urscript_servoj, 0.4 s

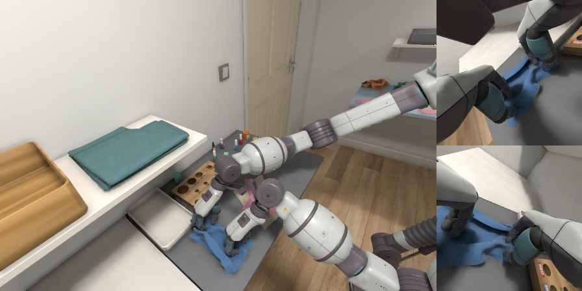R joints 75 6 -56 60 48 -53 -7, 863 142 20, 2 2 -100, 68 73 3, 21, tips 22 41 152, 30 83 155, 6 83 154. L joints 42 11 -21 100 -17 -98 61, 724 199 20, 0 0 -100, -69 -72 0, 24, tips 22 -36 152, 29 -79 154, 6 -83 154. Torso joints 483. Base. Camera 624 604 755, 27 -78 -57, -96 -27 -9
servoj([1.3033, 0.1126, -0.9829, 1.0510, 0.8460, -0.9280, -0.1184]) # right
rq_move(209) # right
set_thumb([0.022, 0.041, 0.152]) # right
set_index([0.030, 0.083, 0.155]) # right
set_middle([0.006, 0.083, 0.154]) # right
servoj([0.7259, 0.1914, -0.3595, 1.7501, -0.2941, -1.7126, 1.0567]) # left
rq_move(203) # left
set_thumb([0.022, -0.036, 0.152]) # left
set_index([0.029, -0.079, 0.154]) # left
set_middle([0.006, -0.083, 0.154]) # left
set_torso([0.483])
set_base([0.000, 0.000, 0.0000])

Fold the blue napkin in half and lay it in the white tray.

servoj([1.3030, 0.1134, -0.9833, 1.0482, 0.8460, -0.9284, -0.1213]) # right
rq_move(198) # right
set_thumb([0.021, 0.035, 0.153]) # right
set_index([0.030, 0.081, 0.154]) # right
set_middle([0.006, 0.080, 0.155]) # right
servoj([0.7281, 0.1910, -0.3599, 1.7455, -0.2945, -1.7136, 1.0555]) # left
rq_move(201) # left
set_thumb([0.022, -0.037, 0.153]) # left
set_index([0.030, -0.080, 0.154]) # left
set_middle([0.006, -0.081, 0.154]) # left
set_base([0.000, 0.000, -0.0001])
